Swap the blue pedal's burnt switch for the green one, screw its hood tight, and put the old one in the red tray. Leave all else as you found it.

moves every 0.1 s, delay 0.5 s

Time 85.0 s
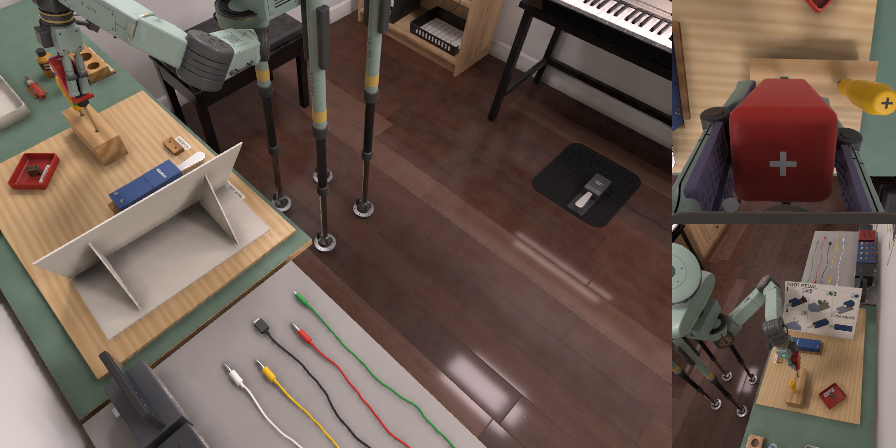C554 R338674482481597484430498572042e428642456

R509500480500498500500
R514500469501497500500
R517501462500497499500
R519501458500497499500
R519501458500496499500
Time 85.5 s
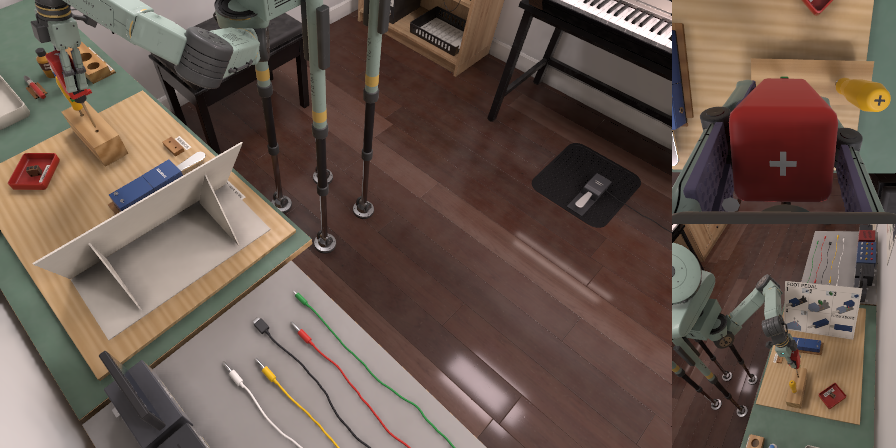C554 R338672482482597484430498572042e428641457

R519500459499496499500
R519500459499497499500
R519501458500497499500
R518501458500496499500
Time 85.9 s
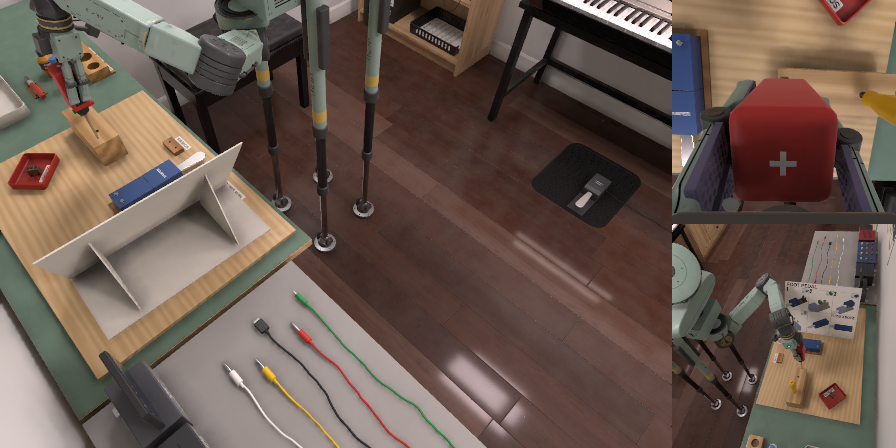C554 R343672470483597484428498569042e435645454

R517501462500496500500
R514502469499497500500
R509506481
R503510494
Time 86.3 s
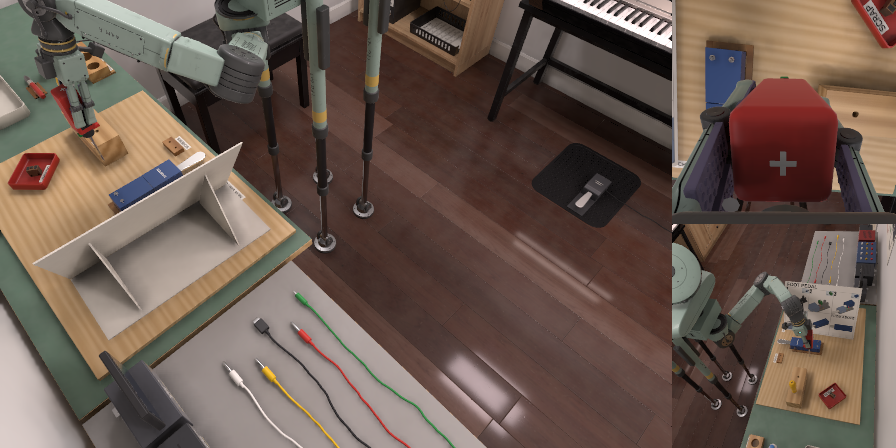C554 R352673451485597484424499566042e444649453

R500507500
hold
hold
hold
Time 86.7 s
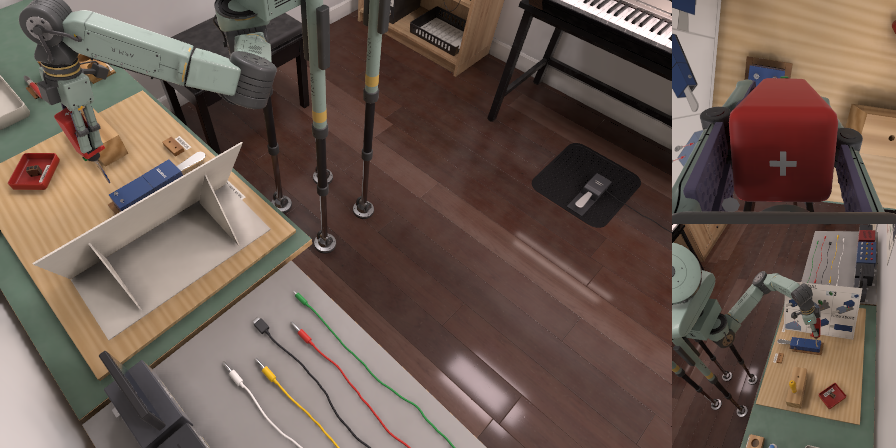C554 R359674435486598483421499561042e449652453

R500499500
R500501500
R501506500501500499500
R502509501
R501510501
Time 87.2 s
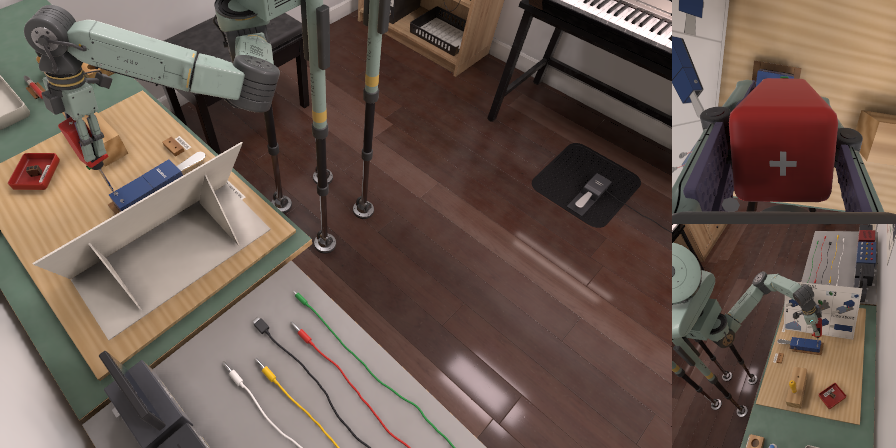C554 R360677433486598483421500561042e451654452

R500508500
hold
hold
hold
hold
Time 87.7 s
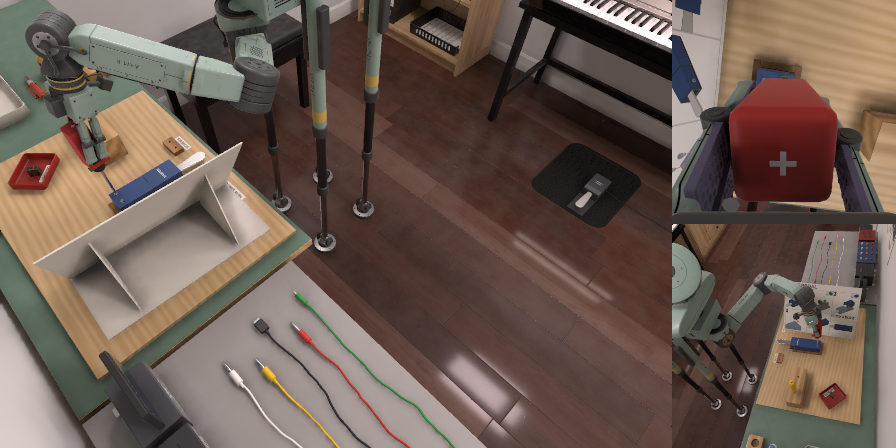C554 R360680433487598483421500561042e451655452

hold
R500508500
hold
hold
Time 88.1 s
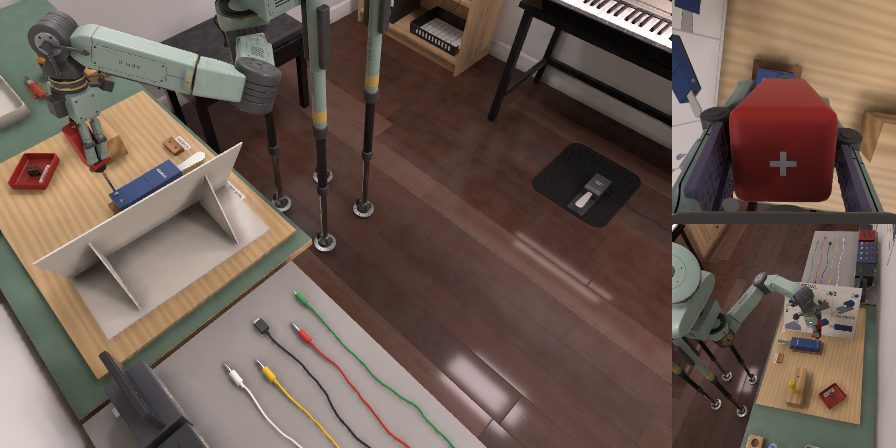C554 R360680433487598483421500561042e451655452

hold
hold
R500508499
hold
